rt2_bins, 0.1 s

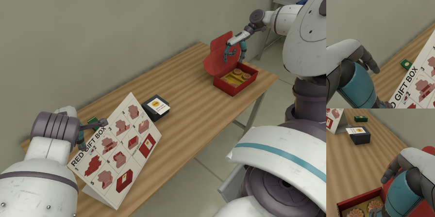R 559 -602 977, -21 23 -95, 75 66 -1, 41, tips 21 16 153, 21 100 155, 9 54 92. L 594 355 1144, 17 -4 -99, -95 25 -17, 50, tips 21 -10 153, 21 -106 155, 9 -54 92. Base. Camera 87 440 1697, 50 -48 -72, -71 -70 -4

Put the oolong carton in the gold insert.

0 132 135 145 121 122 130 158 128 128 128 128 128 128 128 128 128 128 128 128 128 128 128 148 128 128 128 128 128 128 128 128 128 128 128 128
